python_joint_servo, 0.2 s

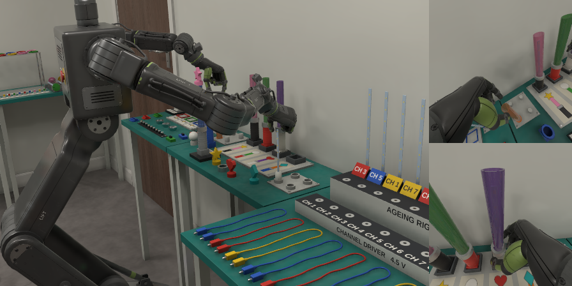R joints 58 30 -72 85 34 -45 90, 617 -49 858, 14 58 -80, 97 -25 -1, 27, tips 15 18 124, 15 76 125, 6 43 74, -10 40 66, -22 39 59. L joints 86 67 -93 110 63 -53 59, 515 269 944, 1 -21 -98, -100 -5 0, 21, tips 15 -21 125, 16 -71 126, 6 -43 75, -10 -40 66, -21 -39 60. Torso joints 414. Base. Camera -184 -1518 1352, 34 89 -31, 93 -37 -6
right.servo_j([1.016, 0.528, -1.264, 1.478, 0.594, -0.783, 1.578])
right.gripper.move(0.027)
right.move_thumb(0.015, 0.018, 0.124)
right.move_index(0.015, 0.076, 0.125)
right.move_middle(0.006, 0.043, 0.074)
right.move_ring(-0.010, 0.040, 0.066)
right.move_little(-0.022, 0.039, 0.059)
left.servo_j([1.503, 1.175, -1.615, 1.928, 1.095, -0.922, 1.036])
left.gripper.move(0.021)
left.move_thumb(0.015, -0.021, 0.125)
left.move_index(0.016, -0.071, 0.126)
left.move_middle(0.006, -0.043, 0.075)
left.move_ring(-0.010, -0.040, 0.066)
left.move_little(-0.021, -0.039, 0.060)
torso.move(0.414)
base.move(0.000, 0.000, 0.000)

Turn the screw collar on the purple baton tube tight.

right.servo_j([1.067, 0.553, -1.313, 1.418, 0.819, -0.650, 1.342])
right.gripper.move(0.021)
right.move_thumb(0.015, 0.021, 0.124)
right.move_index(0.015, 0.072, 0.125)
right.move_ring(-0.010, 0.040, 0.065)
right.move_little(-0.021, 0.040, 0.058)
left.servo_j([1.503, 1.176, -1.614, 1.930, 1.095, -0.923, 1.037])
left.move_index(0.015, -0.071, 0.126)
